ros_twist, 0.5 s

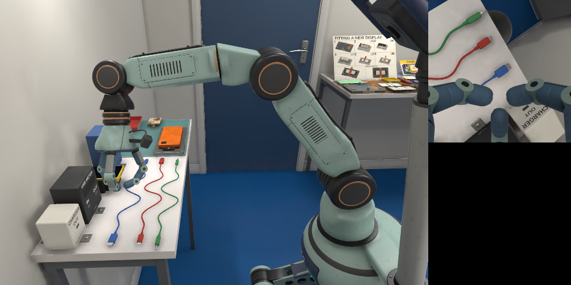R 555 80 123, 2 38 -93, 88 43 20, 17, tips 0 -16 133, 14 8 132, -14 8 132. Base. Camera 352 607 516, -3 -88 -47, -100 4 -2

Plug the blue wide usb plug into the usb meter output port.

twist: {linear: {x: 0.041, y: 0.019, z: -0.158}, angular: {x: 0.00, y: 0.00, z: 0.00}}
gripper: {position: 0.017}
thumb: {thumb_x: 0.000, thumb_y: 0.000, thumb_z: 0.000}
index: {index_x: 0.000, index_y: 0.000, index_z: 0.000}
middle: {middle_x: 0.000, middle_y: 0.000, middle_z: 0.000}
cmd_vel: {linear: {x: 0.000, y: 0.000}, angular: {z: 0.000}}
